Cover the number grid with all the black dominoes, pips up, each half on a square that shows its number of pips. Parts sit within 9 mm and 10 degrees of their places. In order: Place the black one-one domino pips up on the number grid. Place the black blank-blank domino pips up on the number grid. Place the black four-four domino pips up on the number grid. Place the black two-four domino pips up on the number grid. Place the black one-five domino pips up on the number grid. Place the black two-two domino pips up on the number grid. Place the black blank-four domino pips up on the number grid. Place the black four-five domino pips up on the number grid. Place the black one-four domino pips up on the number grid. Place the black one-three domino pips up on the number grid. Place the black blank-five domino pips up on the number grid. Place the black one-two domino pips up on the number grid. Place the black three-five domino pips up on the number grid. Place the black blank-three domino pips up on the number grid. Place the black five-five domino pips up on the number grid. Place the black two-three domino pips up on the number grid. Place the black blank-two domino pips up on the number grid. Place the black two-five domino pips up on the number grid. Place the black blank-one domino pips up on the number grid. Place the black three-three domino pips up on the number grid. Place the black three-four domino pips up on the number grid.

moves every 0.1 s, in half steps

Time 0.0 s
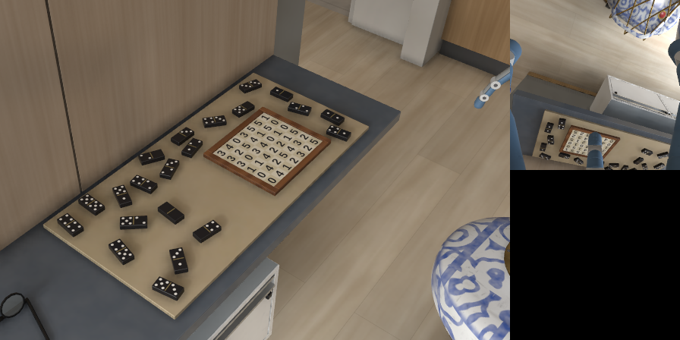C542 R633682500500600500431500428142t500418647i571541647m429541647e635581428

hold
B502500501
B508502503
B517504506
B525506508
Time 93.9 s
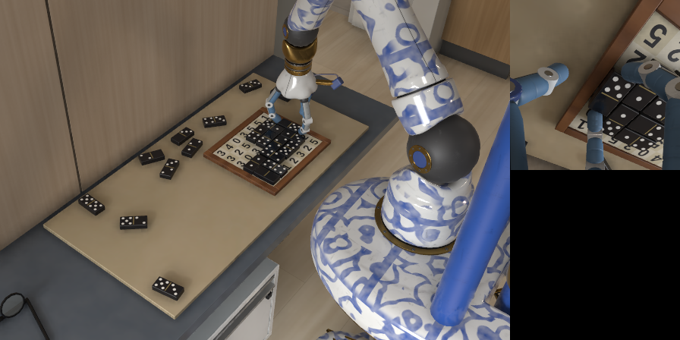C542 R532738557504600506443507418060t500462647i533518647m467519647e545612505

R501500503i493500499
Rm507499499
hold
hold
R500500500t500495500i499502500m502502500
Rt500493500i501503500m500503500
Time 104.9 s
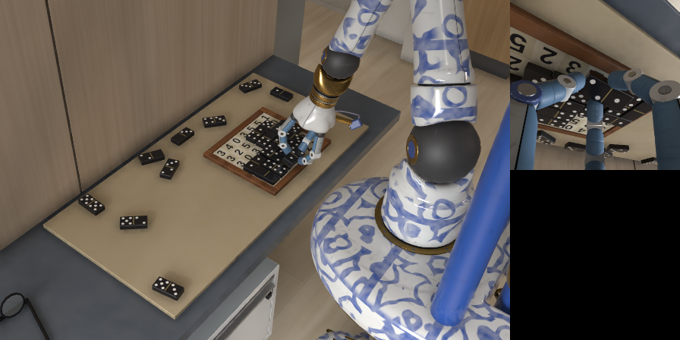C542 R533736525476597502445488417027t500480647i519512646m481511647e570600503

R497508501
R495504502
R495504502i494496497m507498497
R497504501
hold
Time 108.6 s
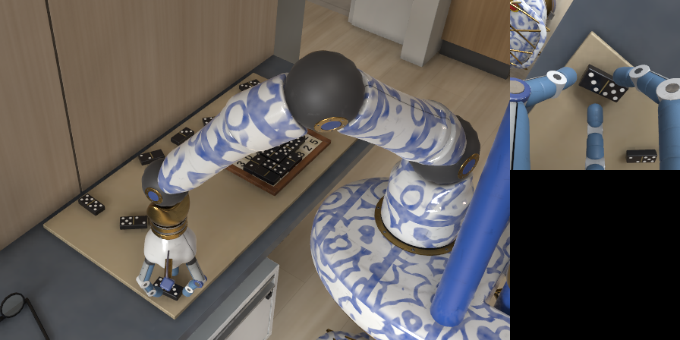C542 R474737433501600500411501545042t500471647i525514646m475515646e525614414

hold
R501510503
R503520504
R502520501
R500514500
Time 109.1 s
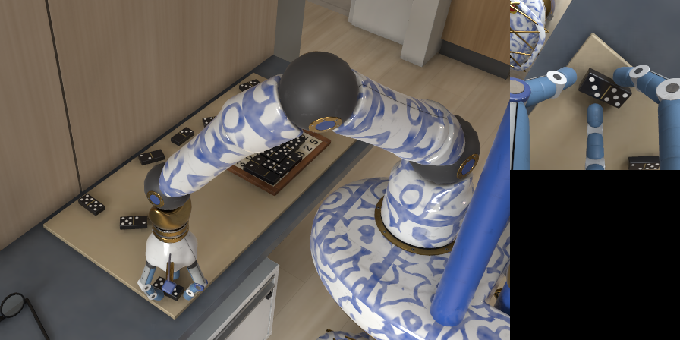C542 R474740434500600500411501545042t500471647i525514646m475515646e523616415

R500506500
hold
hold
R500500500t500503500i498499500m502499500
Rt500505500i496498500m504498500
hold
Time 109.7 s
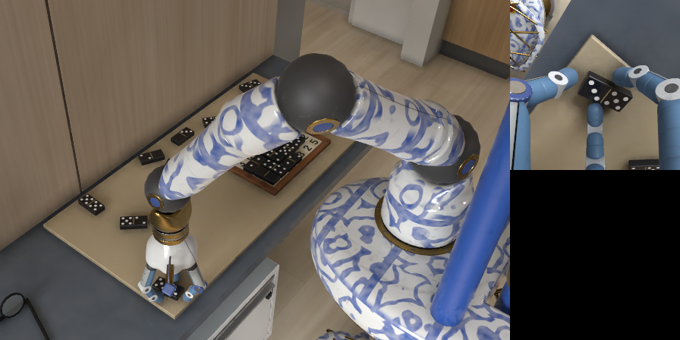C542 R474741434500600500411500545039t500473647i524514646m476514646e523616415

Rt500505500i496498500m504498500
Rt500505500i496498500m504498500
Ri496498500m504498500
Rt500501499i498499499m502499499
Rt500504498i494497497m505497497
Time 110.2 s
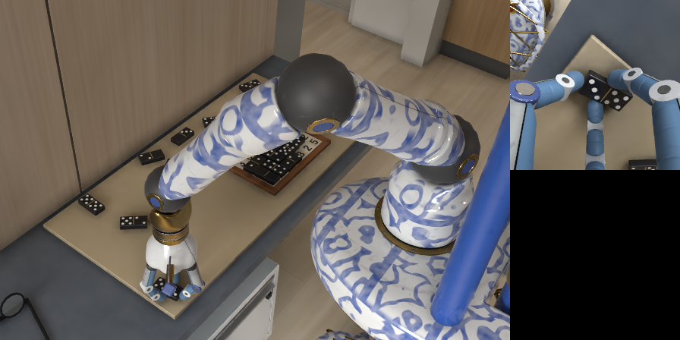C542 R474741434500600500411500545029t500479647i520512647m480512647e523616415

Rm506497497
Ri494497498m506497498
Rt500504499
hold
R502496501
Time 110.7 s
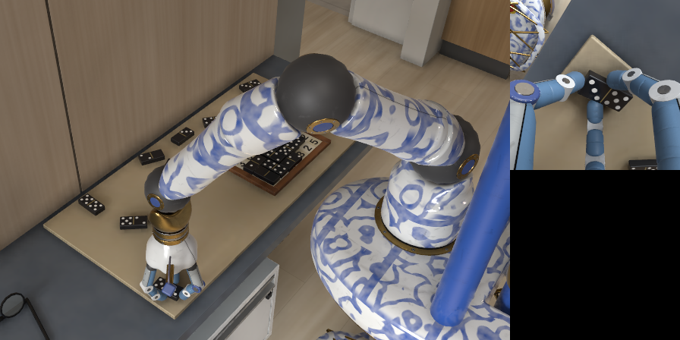C542 R474741434500600500411500545027t500480646i519511646m481511646e523616415

R501474503
R504454509
R512452536502502496500
R522462564503504495500e509476521
R529478589503504495500e499482531
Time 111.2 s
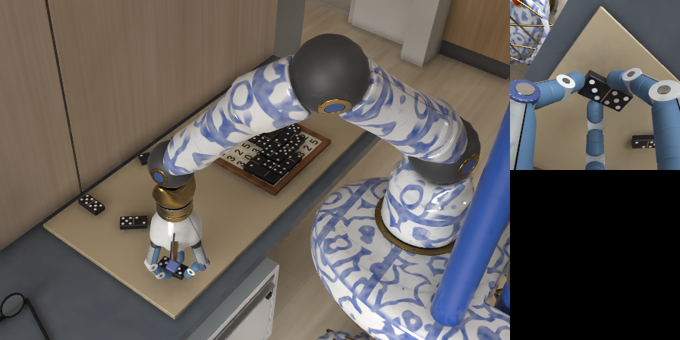C542 R477732441502600501411501546027t500480646i519511646m481511646e526610418

R535490603504504493500e488490539
R537498611505504491500
R539500612507504492500
R538500614506504494500
R539500612504506493500
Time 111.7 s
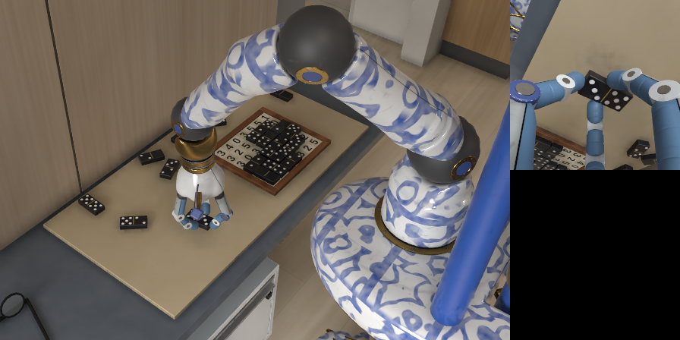C542 R487731470508600504413505549027t500480646i519511646m481511646e522608431

R539500612505506491500e477512547
R539500612507504492500e475516546
R537500611507504492500e477516551
R539500612506506494500e478518557
R537500611504504493500
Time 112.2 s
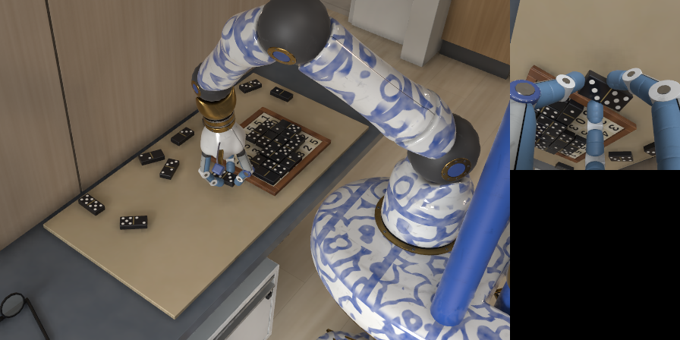C542 R498731501515599507416509554027t500480646i519511646m481511646e516612446

R538502610505504491500
R537504609507504492500
R537504604506504494500
R529502584505504496500
R520502559e490522531
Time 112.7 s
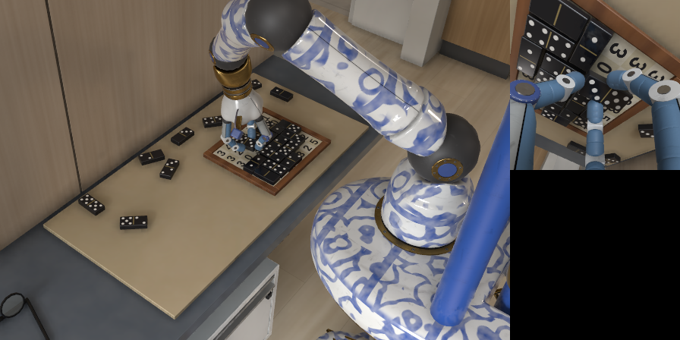C542 R507732529522597509419512558027t500480646i519511646m481511646e512618464

R510502528501502498500e493514512
R502500508501500498500
hold
hold
R502510501502498501500
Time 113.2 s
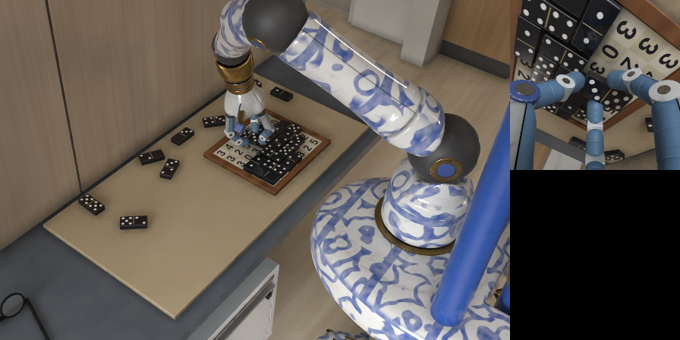C542 R509732532523597510420513558027t500480646i519511646m481511646e511620465

R504520502501498503500
R504520500
R500516500
R500512500
R502508501
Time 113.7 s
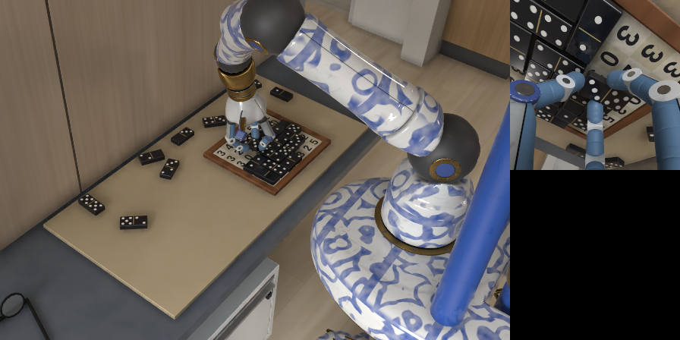C542 R509737532522597510419512557027t500480646i519511646m481511646e511622467

hold
hold
hold
R500500500t500502499i497498499m503499499
R500502500t500501500i499500500m501500500
Rt500499500i501501500m499500500
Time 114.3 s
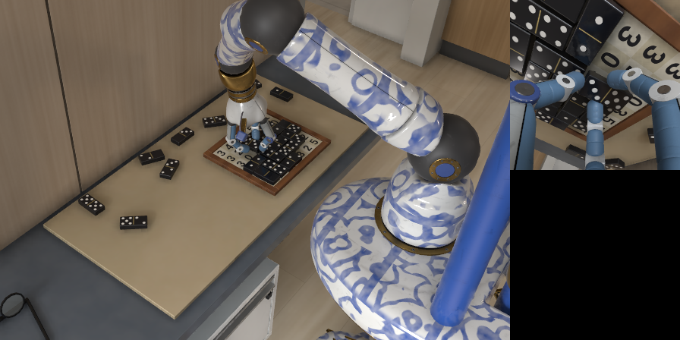C542 R509737533521597510419512557028t500480646i520511647m480511646e510622467

Rt500498500i501501500m498501500
Rt500497500i502501500m498501500
R503500499t500496500i502501500m497502500
R503490499t500492501i504502500m494504501
R500478500t500493501m494504501
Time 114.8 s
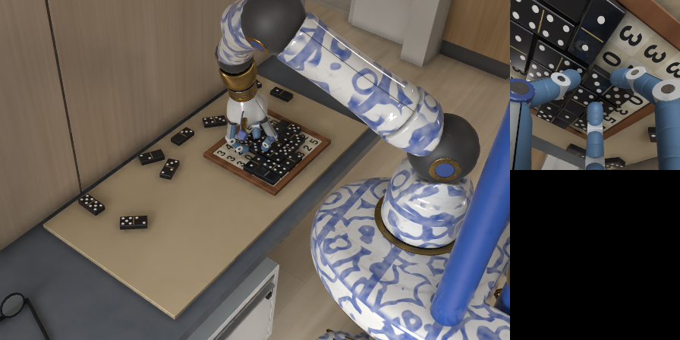C542 R510736532521597510419512557038t500474646i523513647m476514647e511622467

R500474500m497502500
R500480500t500499500
R500490500m501499500
hold
hold
R497492501t500497500i503502500m498501500
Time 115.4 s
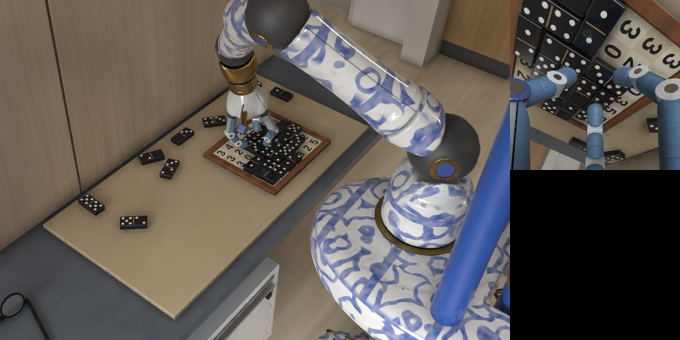C542 R509733532521597510419512557042t500471647i525514647m475515647e512619466

R492486502499500502500t500492500i508504500m493504500
R467486507497500505500t500486500i512507500m488507500
R438492514494502511500t500487500i511507500m489507500
R413498519492504514500i508505500
R399504523493504517500m496502500e486534534
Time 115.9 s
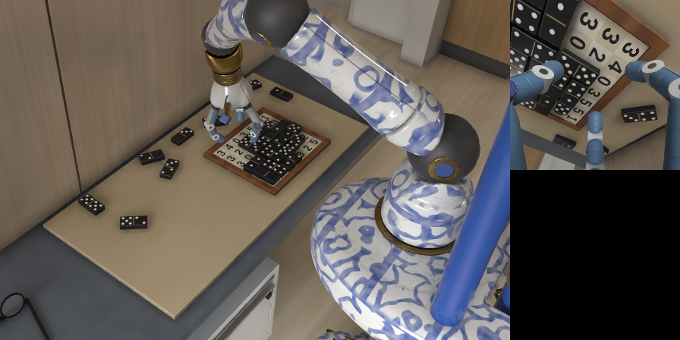C542 R497730535515599506419509558070t500457647i537521647m463521647e512621470

R395518522492502519500e482548538
R397532522492502519500
R420534518493504517500
R443526512495502513500
R469514506
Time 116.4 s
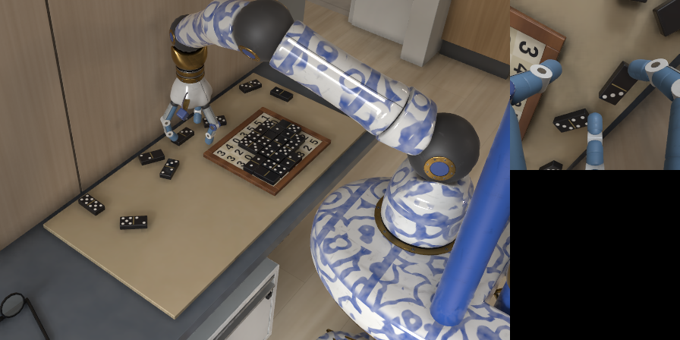C542 R473737540502600500420502560073t500456647i538522647m462522647e508634479

hold
hold
hold
hold
R500510500
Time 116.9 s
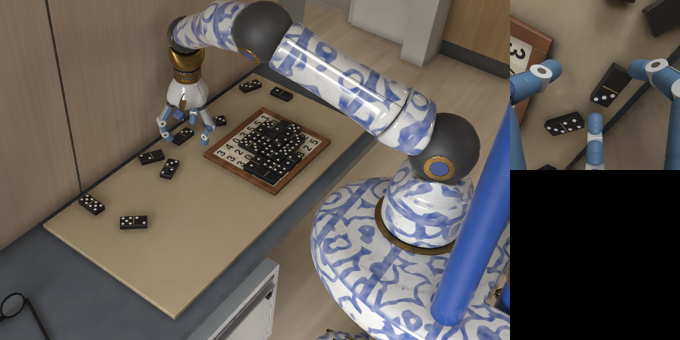C542 R472738540501600500420501560073t500456647i538522647m462522647e508634480

R500520500
R500520500
R500512500
R500506500
hold
